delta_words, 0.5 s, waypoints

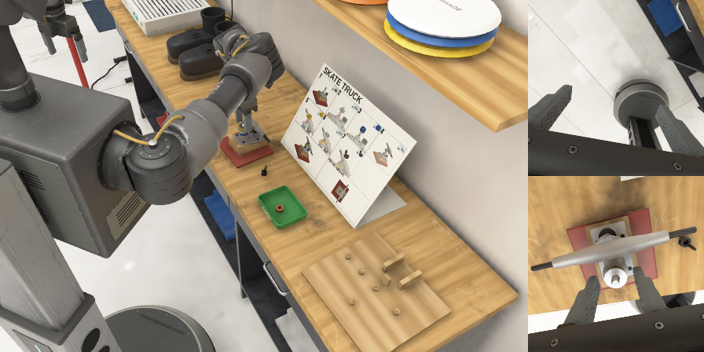R -73 913 1137, 0 100 0, 51 0 -86, 44. L -598 719 1232, 0 100 0, 92 0 -40, 110. Base. Camera 1024, -1 71 70, 100 1 0

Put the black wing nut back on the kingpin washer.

R right 5 up 24 near 10 ccw 2 L right 0 B500500500
